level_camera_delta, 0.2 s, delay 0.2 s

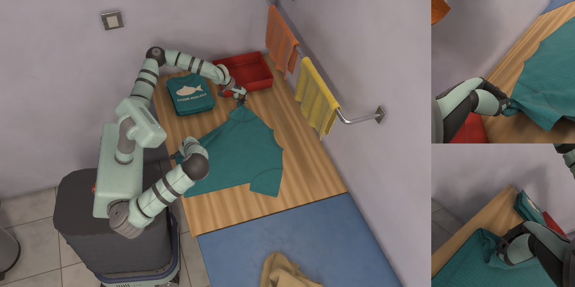R -135 1441 963, 0 100 0, -16 0 99, 0, tips 14 36 102, 17 50 104, 3 48 104. L 112 1393 1219, 2 100 -8, -100 2 -8, 0, tips 18 -44 101, 18 -51 107, 4 -35 99. Base. Camera 2265, 0 82 57, 100 0 0

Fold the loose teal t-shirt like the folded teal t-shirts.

R501500498500500500499t505530481i499477488m501489495 L500500500t501471477i497532482m500502498 B500500500
